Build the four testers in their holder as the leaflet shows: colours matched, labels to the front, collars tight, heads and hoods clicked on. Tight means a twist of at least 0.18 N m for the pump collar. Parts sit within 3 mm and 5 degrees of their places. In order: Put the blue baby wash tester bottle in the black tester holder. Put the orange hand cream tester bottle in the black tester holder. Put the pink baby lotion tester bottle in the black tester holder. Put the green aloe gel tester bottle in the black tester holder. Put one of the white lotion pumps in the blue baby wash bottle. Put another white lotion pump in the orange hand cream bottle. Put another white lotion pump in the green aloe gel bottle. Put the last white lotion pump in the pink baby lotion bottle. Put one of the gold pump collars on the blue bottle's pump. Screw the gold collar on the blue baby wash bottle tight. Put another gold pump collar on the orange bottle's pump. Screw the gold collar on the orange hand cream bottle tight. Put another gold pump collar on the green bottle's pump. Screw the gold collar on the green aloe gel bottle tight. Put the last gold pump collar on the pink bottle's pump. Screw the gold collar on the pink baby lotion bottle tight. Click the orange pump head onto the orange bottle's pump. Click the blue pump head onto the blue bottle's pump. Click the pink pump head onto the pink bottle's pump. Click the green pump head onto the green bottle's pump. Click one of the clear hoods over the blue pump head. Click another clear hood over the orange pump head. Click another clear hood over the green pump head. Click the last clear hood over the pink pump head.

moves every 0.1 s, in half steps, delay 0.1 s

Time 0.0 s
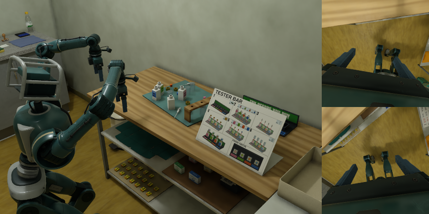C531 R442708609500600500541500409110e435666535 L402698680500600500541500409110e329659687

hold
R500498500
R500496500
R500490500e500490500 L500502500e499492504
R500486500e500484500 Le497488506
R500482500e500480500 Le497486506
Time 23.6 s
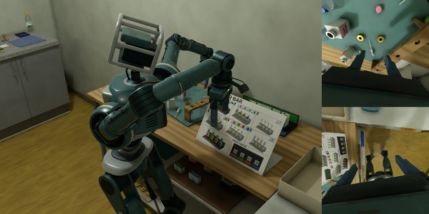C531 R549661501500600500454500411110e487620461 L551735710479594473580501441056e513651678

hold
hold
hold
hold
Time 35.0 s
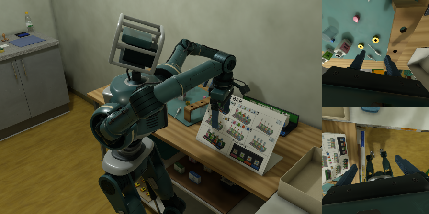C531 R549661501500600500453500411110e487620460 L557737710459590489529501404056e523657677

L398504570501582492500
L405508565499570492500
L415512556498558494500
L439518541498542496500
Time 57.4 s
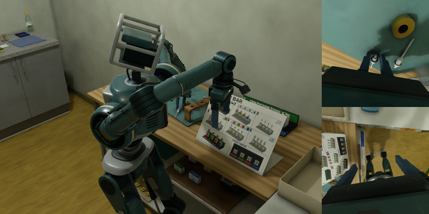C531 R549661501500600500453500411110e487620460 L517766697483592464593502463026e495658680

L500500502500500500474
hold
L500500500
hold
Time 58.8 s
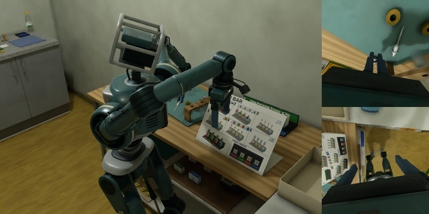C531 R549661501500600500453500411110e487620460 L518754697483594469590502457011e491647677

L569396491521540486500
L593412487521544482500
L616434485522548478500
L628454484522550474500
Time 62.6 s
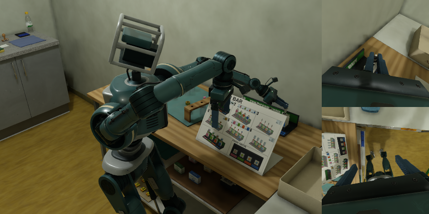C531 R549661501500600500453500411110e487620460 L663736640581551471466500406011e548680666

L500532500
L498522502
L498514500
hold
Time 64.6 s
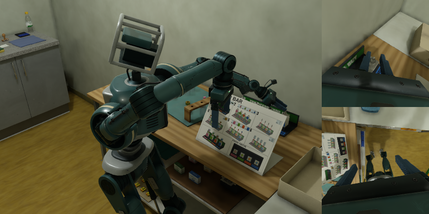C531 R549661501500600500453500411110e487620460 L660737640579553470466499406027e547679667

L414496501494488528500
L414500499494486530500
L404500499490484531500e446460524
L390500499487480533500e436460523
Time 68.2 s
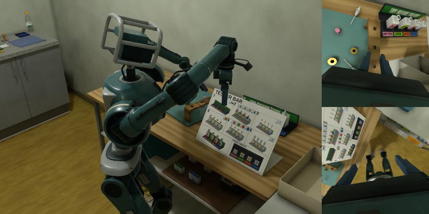C531 R558661541500600500489500401110e514620480 L554733691555583499543470415027e460651693

L402540469471432506500e442498479
L415550475472432502500e438528486
L432564481473436500500e445556494
L451576487475442497500e454580498
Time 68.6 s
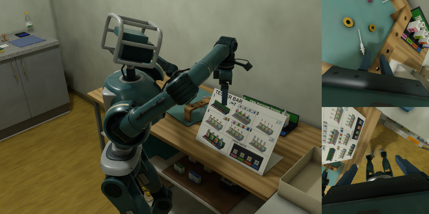C531 R558661541500600500489500401110e514620480 L533742685551586508578458454027e447649688

L471574491482456496500
L487560496488470497500
L496536498495484497500
L498516499498494499500
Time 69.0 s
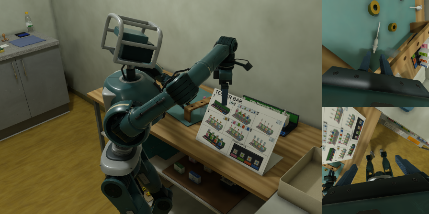C531 R558661541500600500489500401110e514620480 L528756684550586512586452483027e440665688

hold
hold
hold
L512518503
L521536508500498500500
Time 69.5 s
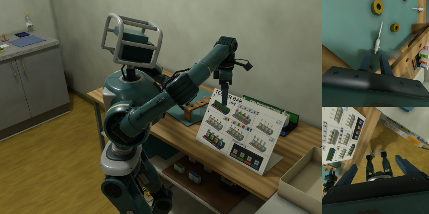C531 R558661541500600500489500401110e514620480 L528758684550586513586452484027e439667688

L523536509
L517526506
L511518501
L506512501
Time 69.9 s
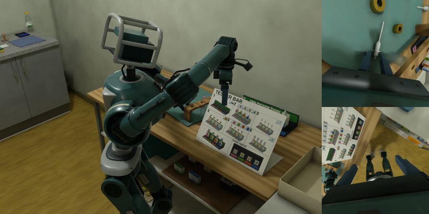C531 R558661541500600500489500401110e514620480 L532764685550585513586452485027e445673691

L504508500500500500473
hold
hold
hold
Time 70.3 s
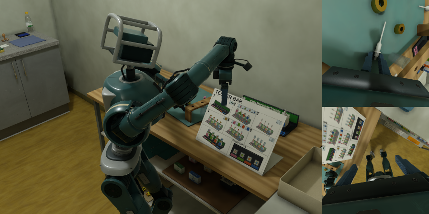C531 R558661541500600500489500401110e514620480 L532766685550586513586452485014e446674691

hold
hold
hold
hold
L499482502
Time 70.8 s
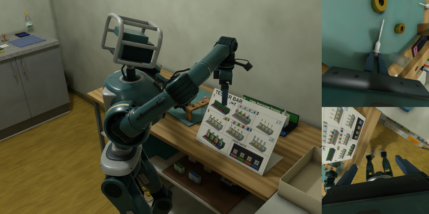C531 R558661541500600500489500401110e514620480 L533766685550585513586451485010e446674691

L499460502
L501438498497502501500
L502424496494502504500
L503420495487500509500
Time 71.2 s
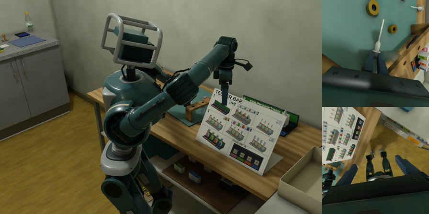C531 R558661541500600500489500401110e514620480 L533756685549586512587452485010e444668691

L507424495479500512500e514420494
L511424492473500514500
L521422488468502516500
L536416480460504519500
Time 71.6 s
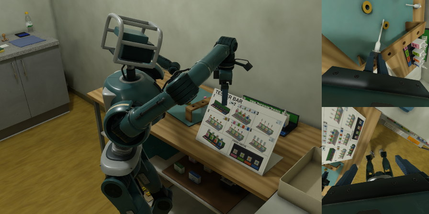C531 R558661541500600500489500401110e514620480 L534741684542591500591458492010e446653689

L551414473453506524500
L572424466445510527500
L594434461438512528500
L609454457435512529500
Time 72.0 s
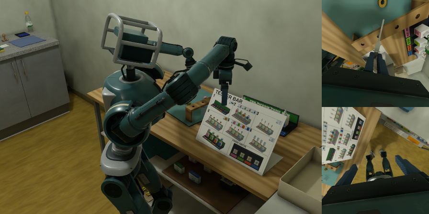C531 R558661541500600500489500401110e514620480 L545723679525591468596474499010e457657694

L619472455434508526500
L630488456434486517500
L640496458435460511500
L647500462440440500500
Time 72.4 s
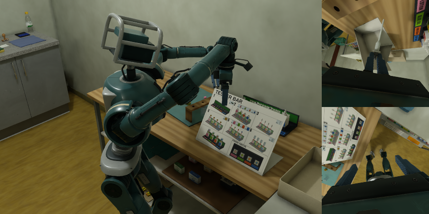C531 R558662541500600500489500401110e514620480 L574716668511564424599494510010e491672696

L651502468450430494500
L648506478469420492500e516510494
L642512486486414493500
L629514491495416497500
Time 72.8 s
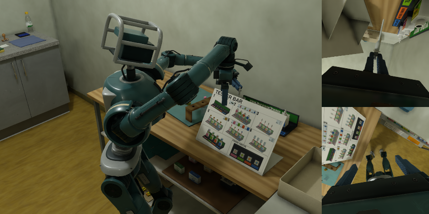C531 R558661541500600500489500401110e514620480 L602716661549538421585500553010e502679692

L616518494499422502500
L600512495502434501500
L571504494501454498500
L549500495499470497500
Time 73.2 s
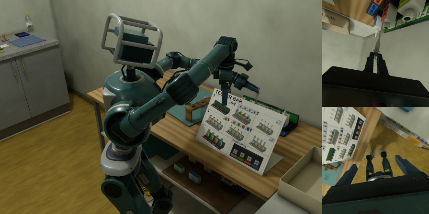C531 R558661541500600500489500401110e514620480 L629718658585536462541500591010e508680690

L540504495500476500500
L540504495500478500500
L540502499501478498500
L542504500502476501500e558450457
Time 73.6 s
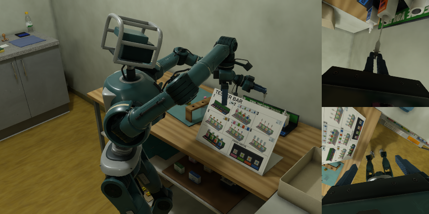C531 R558661541500600500489500401110e514620480 L638719657591535477524500597010e518672685

L548502501502476501500e560458449
L538504500502484501500e547476458
L517502497e520492481
L503502499500498500500e504500495
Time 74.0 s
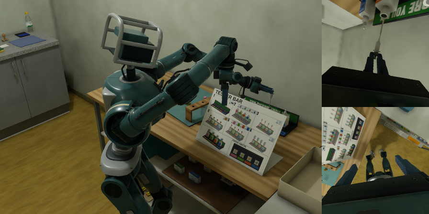C531 R558662541500600500489500401110e514620480 L647719657593535490511499599010e530664675

hold
hold
hold
hold
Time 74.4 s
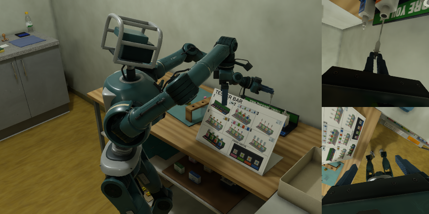C531 R558661541500600500489500401110e514620480 L647719657593535491510499599010e530664675

hold
L501504498500500496500
L503510499499500493500
L502524501500500496500
L500538500
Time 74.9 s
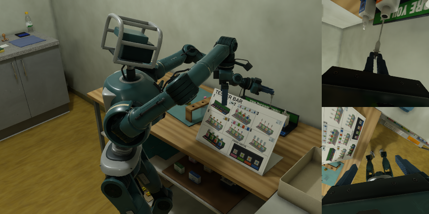C531 R558661541500600500489500401110e514620480 L647720656594532491510499599010e530666675

L498552499
L500558500
L500558500
L500554500
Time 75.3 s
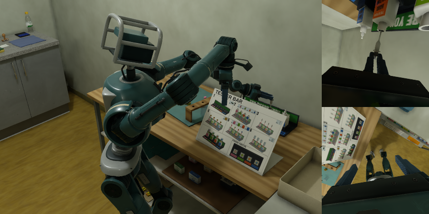C531 R558661541500600500489500401110e514620480 L647730656594532491510499599010e531675674

L500544500
L500532500
L500522500
L500512500
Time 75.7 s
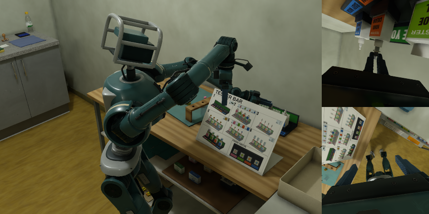C531 R558661541500600500489500401110e514620480 L647740656594532491510499599010e531684673

L498506499
hold
hold
hold
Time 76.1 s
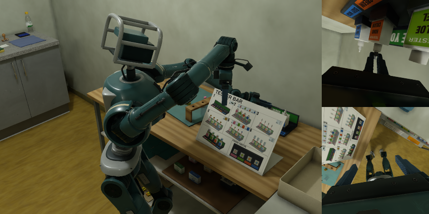C531 R558661541500600500489500401110e514620480 L647742656594532491510499599010e531685672

hold
L500502500
L500504500501500498511
hold
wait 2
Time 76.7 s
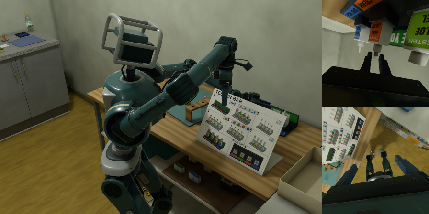C531 R558661541500600500489500401110e514620480 L647742656595531491510499599021e531686672

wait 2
L500480500
L496462505500500500505
L480462524500500504500
L462474546501500507500
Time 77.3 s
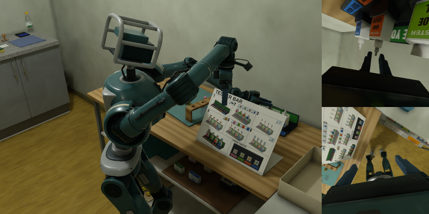C531 R558661541500600500489500401110e514620480 L646738656595531491510499599024e531683674

L441482572501500512500
L427490587501500516500
L420494597500498518500
L422498593499494520500
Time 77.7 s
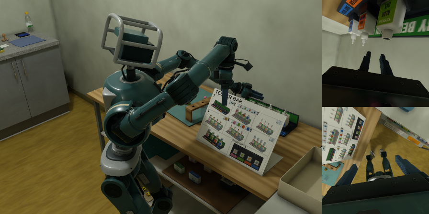C531 R558661541500600500489500401110e514620480 L635734671592539492510498600026e519675684

L444500566499494515500
L468500538500496509500
L481504526501498507500
L484502524500496504500
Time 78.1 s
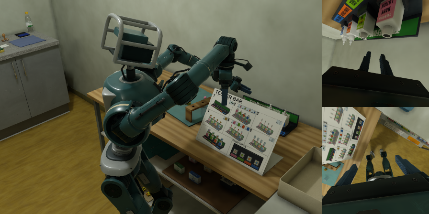C531 R558661541500600500489500401110e514620480 L622734686587549495506499600026e509669690

L482500524500496504500
L481498522500498504500
L482500523499498506500
L482502524501498507500
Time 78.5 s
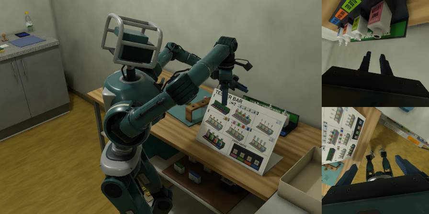C531 R558661541500600500489500401110e514620480 L618733692585552497504499600026e506667691

Re500500500 L471502537500496509500e470508512
L445502564499490515500e438530523
L417510600500484524500e419542525
L404514621500482527500
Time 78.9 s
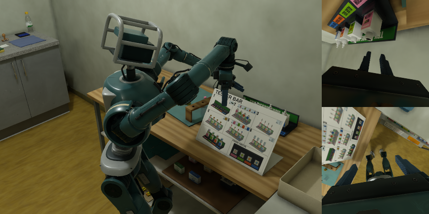C531 R558662540500600500489500401110e514620480 L612735699582558498502500600026e501668693

L411536606500486524500
L429556588499488520500
L439576573498488519500
Re501500498 L457584553499492515500e532502493
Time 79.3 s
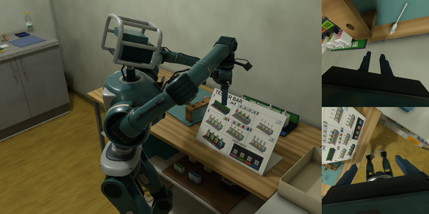C531 R558661541500600500489500401110e514620480 L594742723569572508490499599026e489674696

L473582534499494511500e543508489
L482582520499494511500e544518488
L490566511e532522489
L496530503
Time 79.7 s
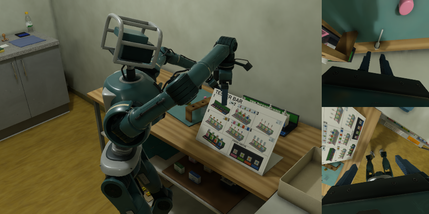C531 R558661541500600500489500401110e514620480 L587757730562578510485499599026e496675694

L497506501499498502500
hold
hold
hold
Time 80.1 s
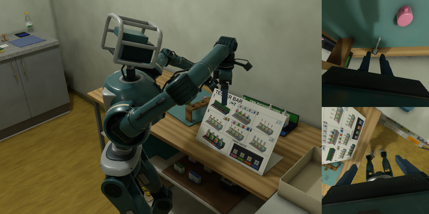C531 R558661541500600500489500401110e514620480 L587761731561578510484500599026e498677694

hold
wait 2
Le492506498
hold
Re500498500 Le493508501
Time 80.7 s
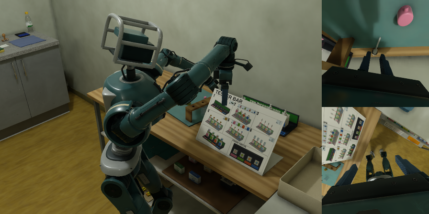C531 R558661541500600500489500401110e514620480 L587761731561579510484499599026e498677694

hold
L499500502e494510499
Le491512500
hold
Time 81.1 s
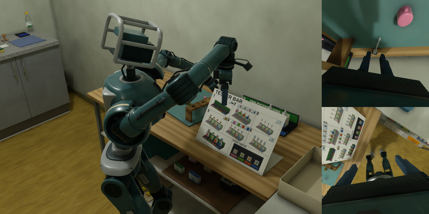C531 R558661541500600500489500401110e514620480 L587761730561579510484500599026e497679694

hold
Le494510499
hold
L499500502502502501500
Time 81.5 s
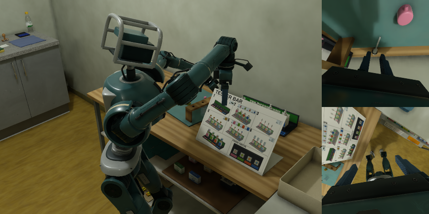C531 R558661541500600500489500401110e514620480 L587761731561579510484500599026e495681694

L503496499e494508499
Le491514500
hold
Le496510500
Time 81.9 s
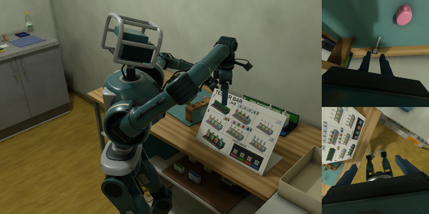C531 R558661541500600500489500401110e514620480 L586761731561579510484499599026e494683694

L503498499e494514499
Le492518498
L502498501e492518498
Le492518498
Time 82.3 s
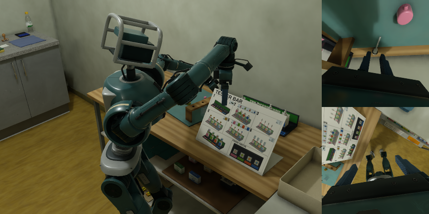C531 R558661541500600500489500401110e514620480 L587761730561579510484499599026e493686694

L502500501501500494500e487516498
L502510496502500481500e480514499
L501516494504500469500e470524499
L500516496507500463500e458550491
